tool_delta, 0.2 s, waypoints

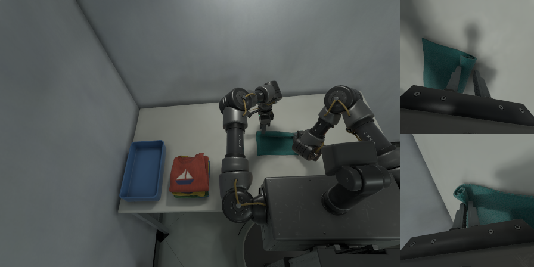R 369 1047 635, -4 63 78, -2 78 -63, 7. L 201 1032 683, 0 98 -20, 4 20 98, 29. Base. Camera 1074, -12 83 55, 99 14 0

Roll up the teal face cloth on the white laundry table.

R500500500500500500501 L499506511503501500500
